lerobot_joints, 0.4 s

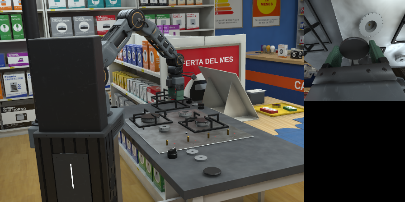R joints 39 41 92 1 48 18, 451 -314 102, 0 1 -100, -84 -55 -1, 73. Torso joints 574. Base. Camera -1248 -454 470, 96 15 -22, 14 -99 -5
{"j1.pos": 38.9, "j2.pos": 40.5, "j3.pos": 92.2, "j4.pos": 0.6, "j5.pos": 47.6, "j6.pos": 17.7, "grip.pos": 78, "t1.pos": 574.0, "forward.pos": 0.0, "left.pos": 0.0, "turn_left.pos": 0.0}

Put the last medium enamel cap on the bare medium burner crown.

{"j1.pos": 45.3, "j2.pos": 43.2, "j3.pos": 90.4, "j4.pos": -0.3, "j5.pos": 46.4, "j6.pos": 11.3, "grip.pos": 65, "t1.pos": 574.1, "forward.pos": 0.0, "left.pos": 0.0, "turn_left.pos": 0.0}
